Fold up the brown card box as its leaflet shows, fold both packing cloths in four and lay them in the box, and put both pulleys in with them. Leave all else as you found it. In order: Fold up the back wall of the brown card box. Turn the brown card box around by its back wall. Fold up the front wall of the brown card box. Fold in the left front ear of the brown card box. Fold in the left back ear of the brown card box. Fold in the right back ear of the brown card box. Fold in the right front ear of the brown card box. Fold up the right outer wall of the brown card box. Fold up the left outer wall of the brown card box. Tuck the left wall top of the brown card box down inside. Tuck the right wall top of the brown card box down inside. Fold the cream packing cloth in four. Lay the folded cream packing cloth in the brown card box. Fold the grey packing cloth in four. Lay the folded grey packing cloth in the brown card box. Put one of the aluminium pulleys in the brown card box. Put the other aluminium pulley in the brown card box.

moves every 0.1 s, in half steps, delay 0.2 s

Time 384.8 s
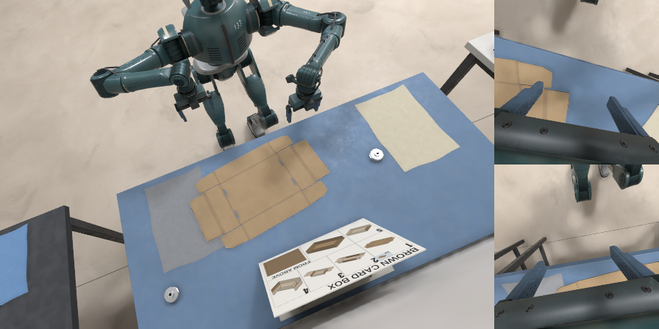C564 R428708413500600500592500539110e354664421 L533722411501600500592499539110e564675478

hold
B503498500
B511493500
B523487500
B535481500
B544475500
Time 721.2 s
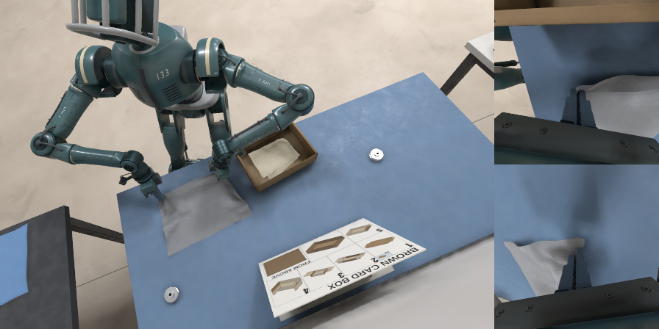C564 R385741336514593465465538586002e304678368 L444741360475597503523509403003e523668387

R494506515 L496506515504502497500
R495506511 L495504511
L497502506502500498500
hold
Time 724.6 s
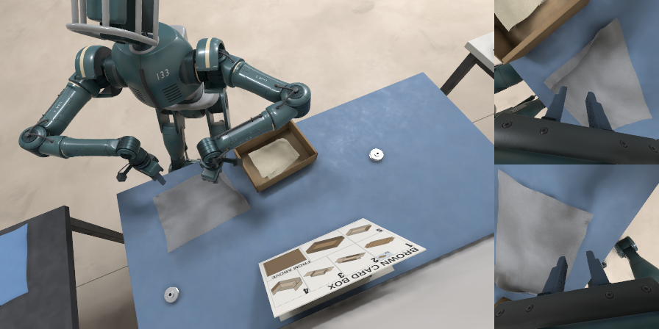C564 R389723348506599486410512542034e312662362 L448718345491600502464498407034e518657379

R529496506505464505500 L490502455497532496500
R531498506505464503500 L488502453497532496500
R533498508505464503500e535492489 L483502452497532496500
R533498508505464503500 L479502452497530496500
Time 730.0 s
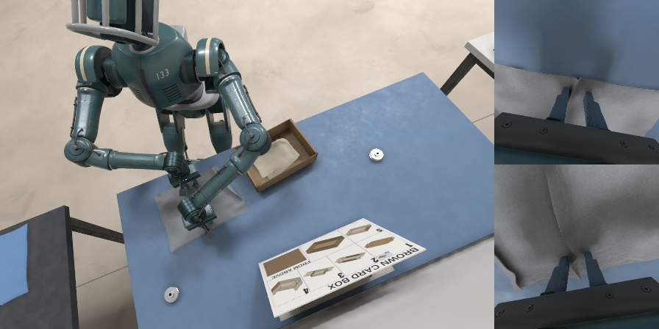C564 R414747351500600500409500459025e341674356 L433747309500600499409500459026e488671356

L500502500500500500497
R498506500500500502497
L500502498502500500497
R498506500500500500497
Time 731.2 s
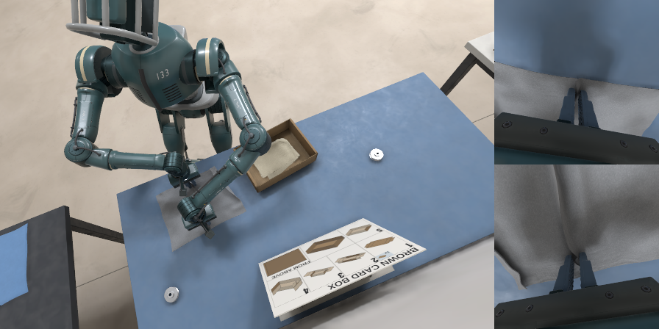C564 R414747351500600500409500459008e342674356 L433747309500600500409500459008e488671356

L500502500
hold
hold
hold
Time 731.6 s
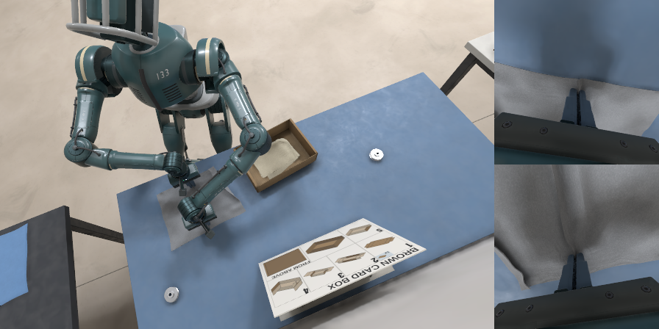C564 R414747351500600500409500459003e341674356 L433747309500600500409500459002e488671356

R498506500500500502496
hold
hold
R498506500500500500508
hold
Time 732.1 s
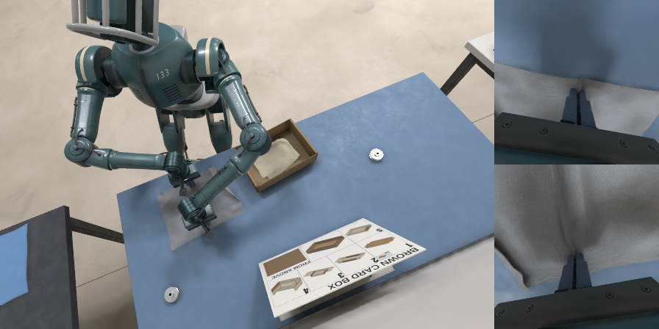C564 R414747351500600500409500459002e342674356 L433747309500600500409500459002e488671356

hold
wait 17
R498498500502500500506 L500496500500500500497
R498492500 L500488500
R502480500500500500500 L502478500
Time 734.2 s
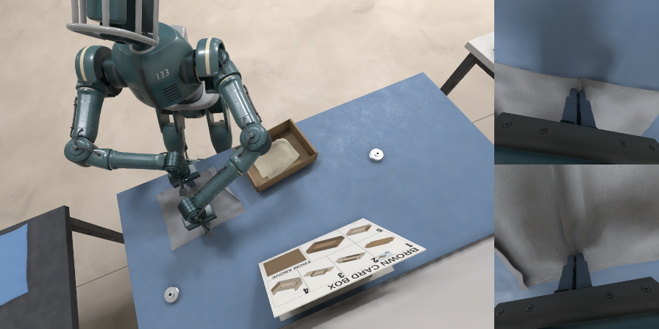C564 R414746351500600500409500459002e341674356 L433747309500600500409500459002e488671356

R504470501 L504468501500500500506
R505462503 L504462501
R506460503 L504460501
R506458503 L508460503
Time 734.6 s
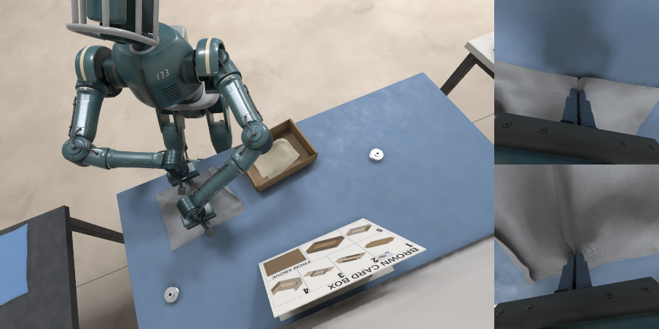C564 R415741351500600500409500459002e341671356 L434741310500600500409500459002e490668356

R511458505 L511458505e515474506
R513460506 L511460507
R513462506 L513460506
R515462506 L515462506
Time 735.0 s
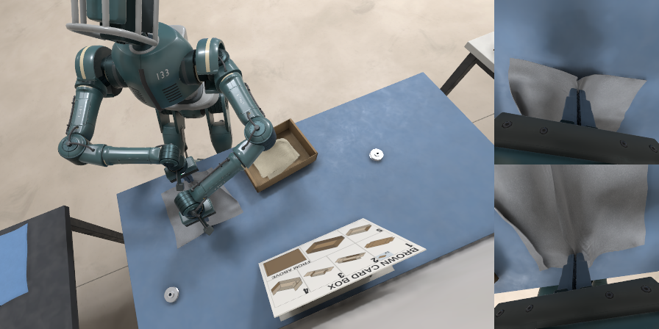C564 R417732352500600500409500459002e342666355 L436732310500600499409500459002e492663357

R515462506 L515462506
R517460506 L517462508
R515462508 L517462508
R517462508 L515462508
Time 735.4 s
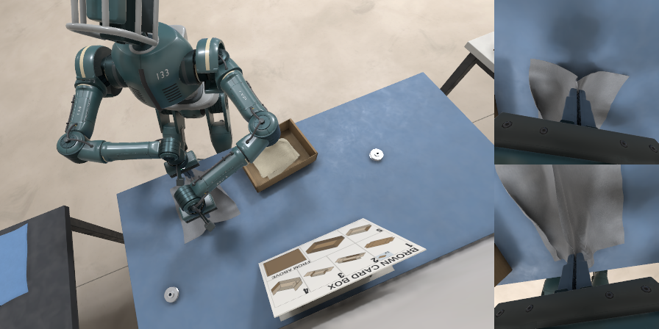C564 R420724353500600500409500459002e345662355 L439724312500600500409500459002e496660359

R517462508 L515462508
R517462508 L517462508
R517462508 L519462507e516480512
R517464508 L517462508e514476512
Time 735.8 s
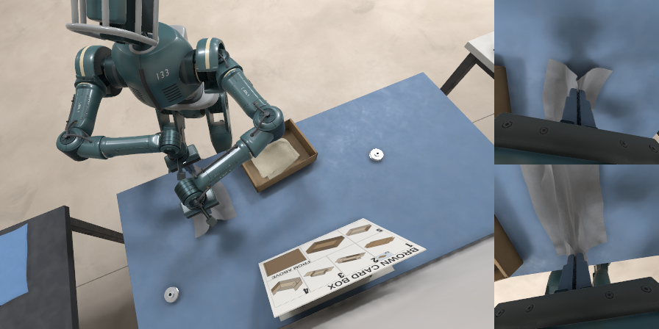C564 R423716355500600500409500459002e348658355 L442716314500600500409500459002e500657362

R519464507 L519464507
R519464509 L519464509
R521464507 L519464507
R519468507 L517466508
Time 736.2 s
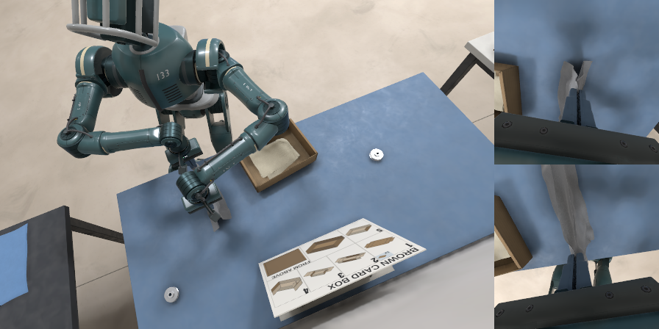C564 R427708357500600500409500459002e352654356 L446708315500600500409500459002e503652364

R517472508 L515472508
R513478506 L513478506
R509484505 L511486505
L504492501
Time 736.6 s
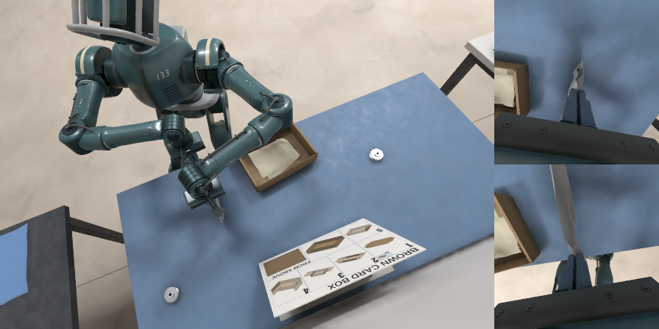C564 R431702358500600500409500459002e356651357 L450702317500600500409500459002e505651367

hold
hold
R500500500
hold
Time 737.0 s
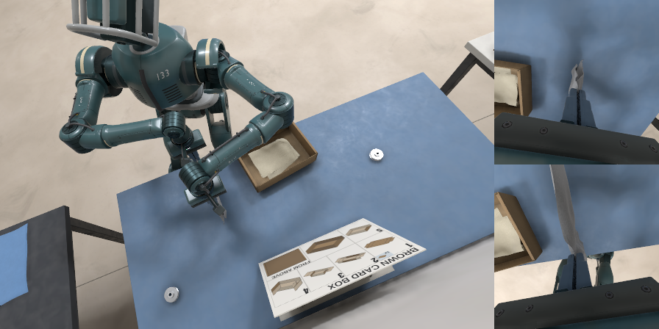C564 R431701358500600500409500459002e356651357 L450701317500600500409500459002e506650367

hold
hold
hold
hold
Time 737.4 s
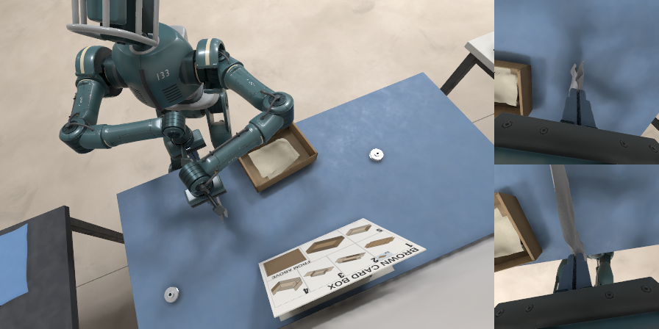C564 R431701358500600500409500459002e356651357 L450701317500600500409500459002e506650367

hold
hold
hold
hold
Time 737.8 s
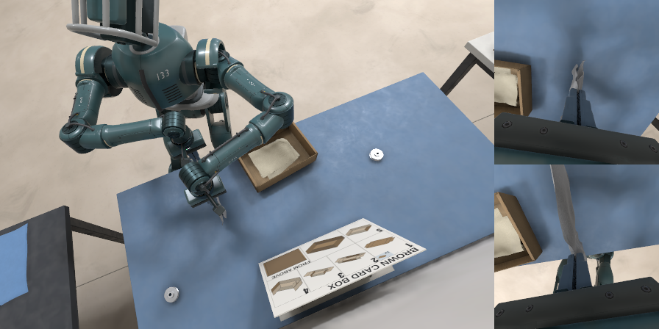C564 R431701359500600500409500459002e356651357 L450701317500600500409500459002e506650367

hold
hold
hold
hold
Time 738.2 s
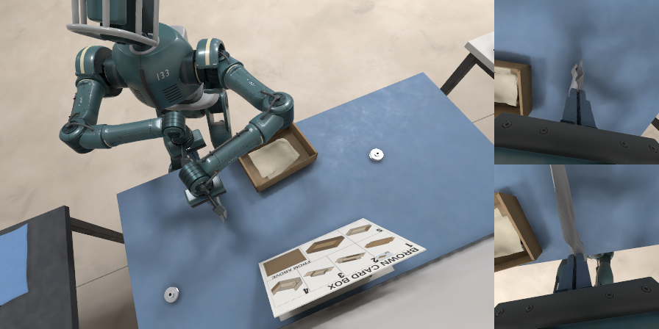C564 R431701358500600500409500459002e357651357 L450701317500600500409500459002e506650367

hold
hold
hold
hold
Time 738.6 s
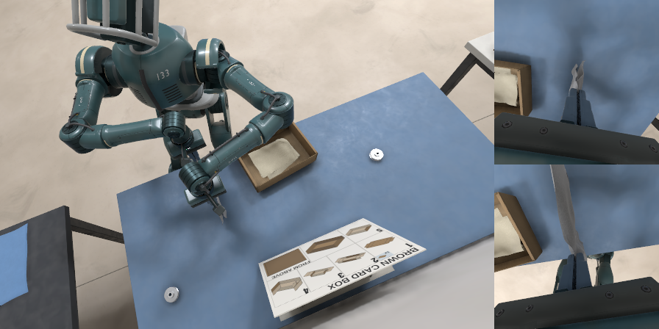C564 R431701358500600500409500459002e356651357 L450701317500600500409500459002e506650367

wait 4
R498504498 L498504498
R495510497502500498500 L495510497
R491516495 L492516497502500498500
R487522496502500498500 L487522496501500496500
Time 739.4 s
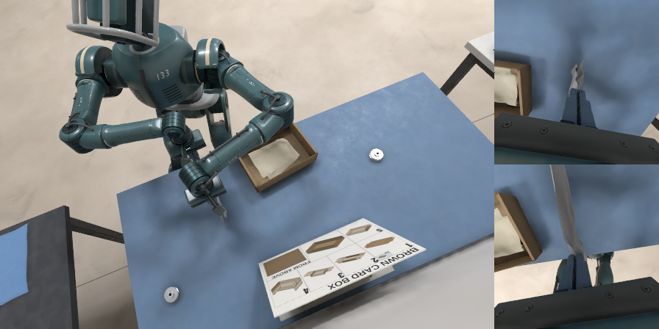C564 R431701358500600500409500459002e356651357 L450702317500600500409500459002e505651367

R485526494501500496500 L485526494501500494500
R481530493501500494500 L483530492503500495500
R479530491503500494500 L478530489503500495500
R476530489503500495500 L476530489501500494500
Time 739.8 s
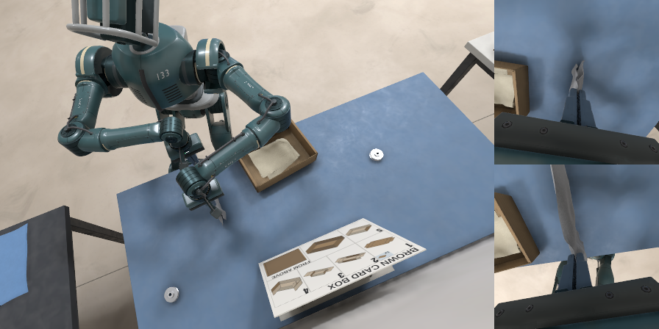C564 R428706357503600501409503459002e351655356 L447706316503600501409503459002e502652364

R476530489503500495500 L476530489501500494500
R474530489503500494500 L474528489501500494500
R474528489501500494500 L474528489503500494500e465502481
R476528489501500494500 L476528489
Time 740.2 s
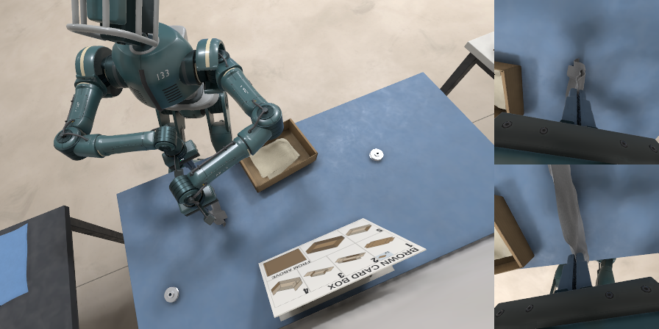C564 R423713355507600504409507459002e344660355 L442713313507600503409508459002e495655359

R476528489501500496500 L476528489501500496500
R474528489503500495500 L476530489501500496500
R474528489 L474528487501500496500
R474528489501500496500 L474528489501500496500
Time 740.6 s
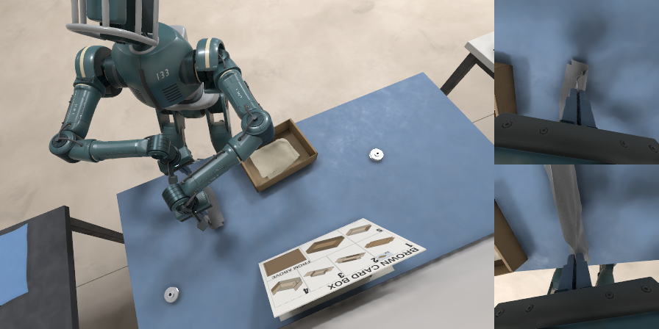C564 R418719353510599505409512459002e337664356 L437719311511599505409512459002e488656355

R476528489501500496500 L474528489501500496500
R474528487501500496500 L474530489501500496500
R474528487501500496500 L476528489501500496500
R474528489501500496500 L476528489501500496500
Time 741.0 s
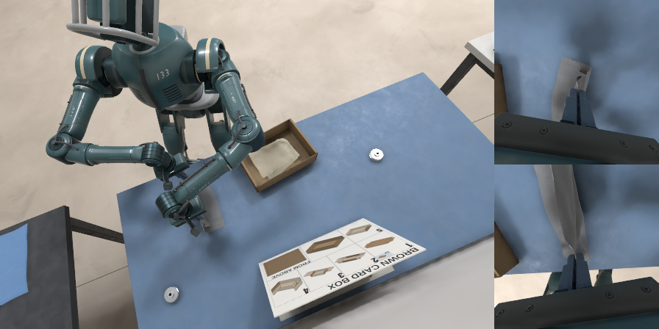C564 R413724350514599506410515460002e330668356 L432725309514599506410515460002e480659352

R474528489501500496500 L474528489501500496500
R474526487501500496500 L472526488501500496500
R474526487 L472526488
R472526488502500498500 L474526487502500498500
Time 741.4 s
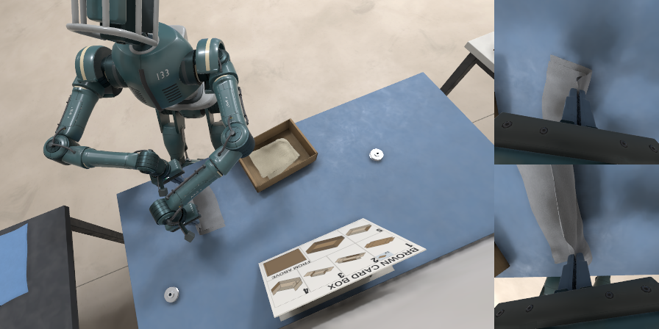C564 R408730348517598507410518460002e324671358 L427731306517598507410519460002e472663350

R472526488502500498500 L474526487502500498500
R472526488501500496500 L472526490501500496500
R472528488 L472526488
R472524490502500498500 L474524487499500496500
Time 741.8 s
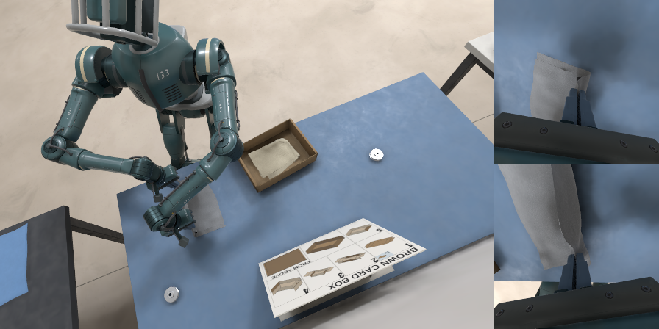C564 R402736345519598508411521460002e319674360 L421736304519598509411521460002e462667349

R472522488502500498500 L472522488
R470520488 L470520488502500498500
R474516487502500498500 L472518488
R478514489 L476514489
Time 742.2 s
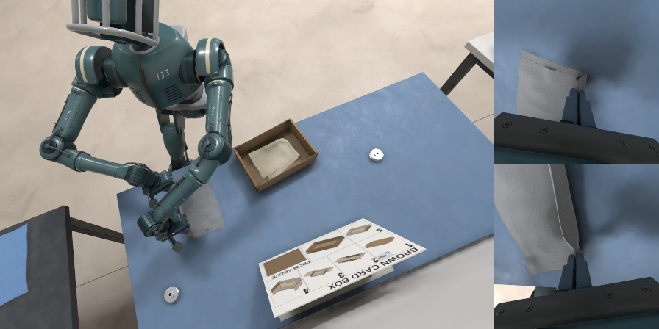C564 R396741343521597510411523460002e314677362 L415741301521597509411523460002e452671350

R485510492 L485510492
R487508496 L489506495
hold
hold
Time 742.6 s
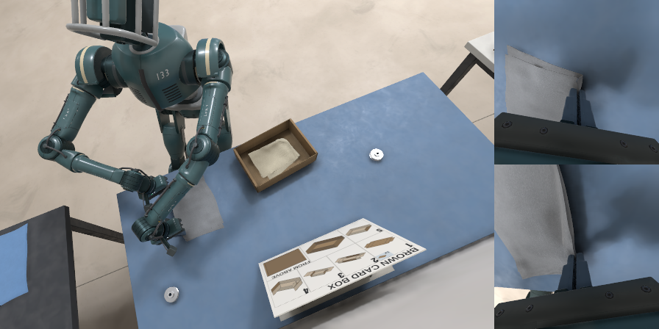C564 R392744341522597510411524460002e311678364 L411744299522597510411524460002e444673351

L500500500
hold
R500500500500500500526 L500500500500500498526
hold
hold
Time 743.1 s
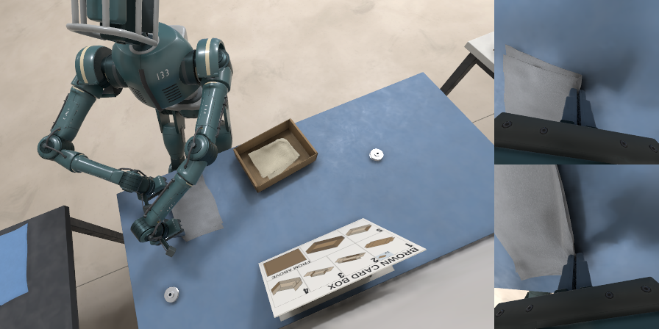C564 R391744341521597510411524460002e311678364 L410744299522597510411524460002e444673351

hold
hold
hold
hold
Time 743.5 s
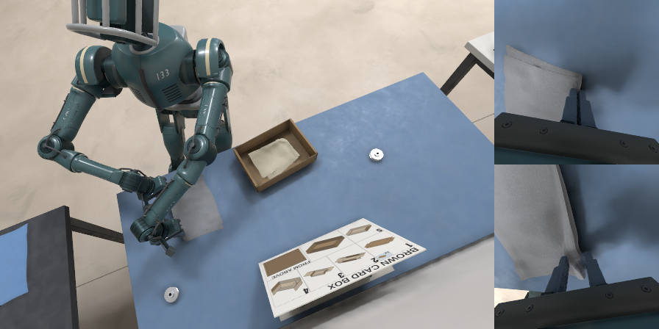C564 R391744341521597510411524460028e311678364 L410744299522597510412524460008e444673351

hold
hold
hold
L498500500
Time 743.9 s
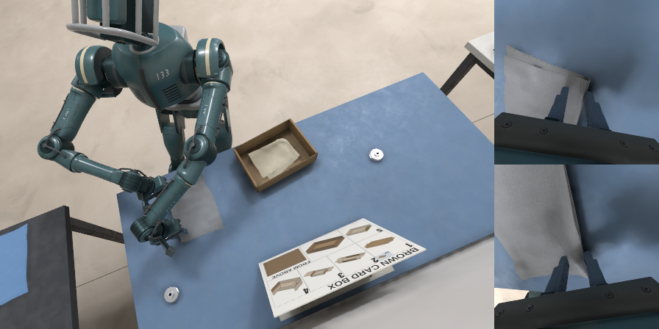C564 R391744341521597510411524460028e311678364 L410744299522597510412524460028e444673351

R494496497 L494498497
R489492495 L487492496
R485482494 L485482494
R487474496 L485472494
R489464495500502500500e486474502 L489460495500498502500
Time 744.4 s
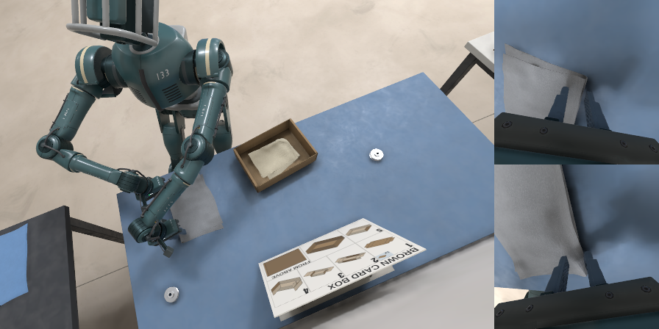C564 R389742340521597510411524460028e310677364 L408742298523597510412525460028e440673352

R492458497500504500500 L496450499499494504500
R492462497501514504500 L510450501495486507500e553458487
R492470499501524508500 L525454505491480509500e580458483
R490476499501530510500 L538462511491478509500
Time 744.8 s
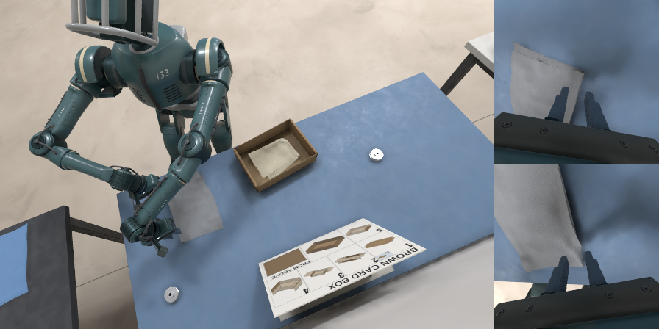C564 R387734339521597509409523464028e307672365 L407733298519598509413521456028e444667350

R488476500503530510500 L542468514493478509500
R488478502503530510500 L546472514493480509500
R492480501501528510500 L546476514493480509500
R496482499501528510500 L547482518495476509500
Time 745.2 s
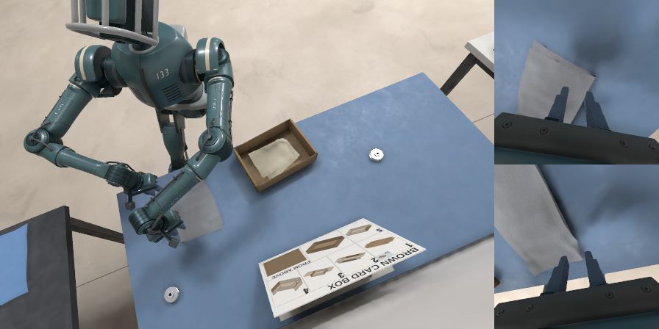C564 R385729339516598507403517485028e307668364 L416726300512599505420512442028e463661349

R498486498503530508500 L545486518495474509500
R499488496503530506500 L541490517497472505500
R503488494501530504500 L539492519498468502500
R507488489501532504500 L539494523498466502500
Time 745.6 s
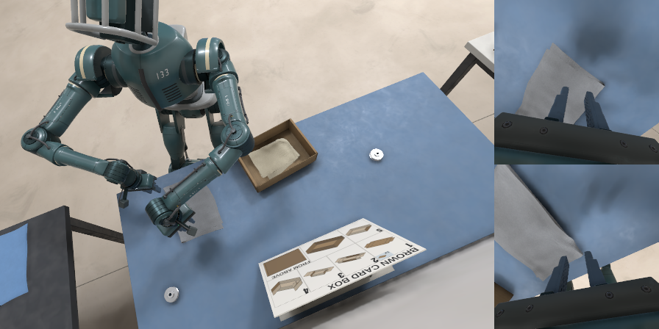C564 R384726339511599505401511507028e308666364 L425723304506600502432505427028e478659352

R509490489501530504500 L540496525498468502500e551492519
R508490487501530504500 L540496525498468502500e547486520
R508490485501530504500 L536496527498466502500e547494522
R510490485501530504500 L534496528498466502500e545500522
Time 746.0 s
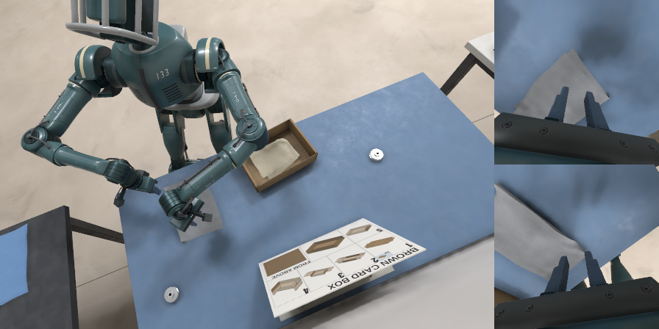C564 R386724336509600503405508529028e311664362 L433722309503600501451503413028e489658356

R512492484503530506500 L530498528500468502500e541498523
R512494482503530506500 L522498525498468502500e533494520
R510498485501530504500 L515500524498468502500
R510496485501530504500 L507498521500466502500
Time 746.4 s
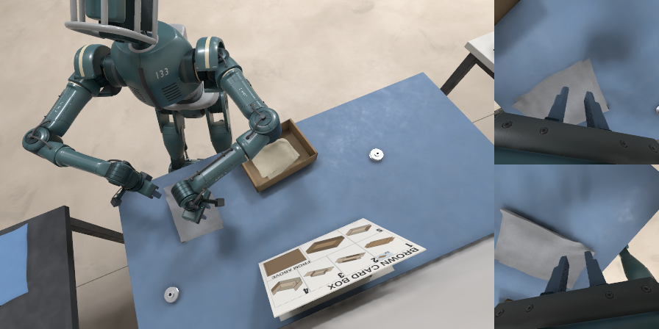C564 R388722333506600503413504549028e315663360 L440721315501600500474501404028e498657360

R512496484501532504500 L501498520500466502500
R518500481501532504500 L497502523500468500500
R523500475499530504500 L495502525500468500500
R529500474499530504500 L492502529500466500500
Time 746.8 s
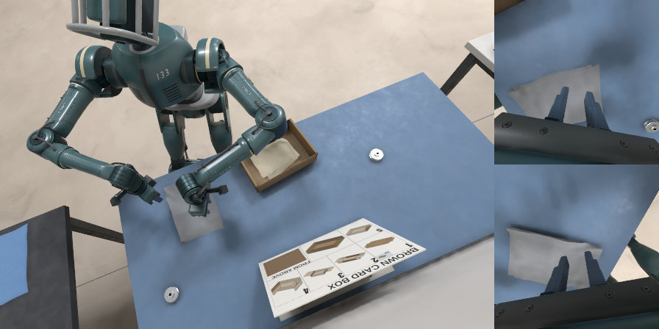C564 R391722329504600502428501570028e320662359 L440721320500600500501500400028e501657363

R531500474498530502500 L490502532500466500500
R531502476498530502500 L489504536502468500500
R531502476498528502500 L489504536502468500500
R528502480499526504500 L488504532500472500500
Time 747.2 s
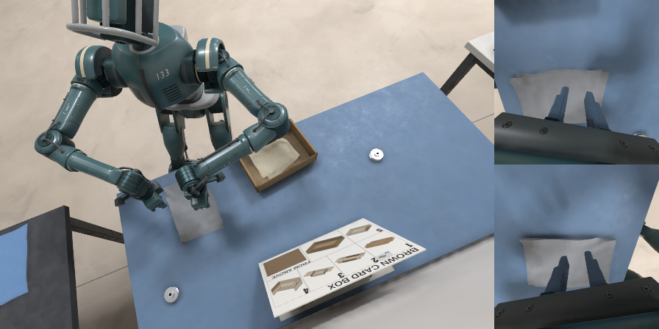C564 R397722324502600501443500582028e329662357 L438721326500600500522500402028e502657364

R524502485498522502500 L490502528500478500500e502496502
R519502489498516502500 L493502519500484500500e502492502
R513502492500510500500 L494502513500488500500
R507502495
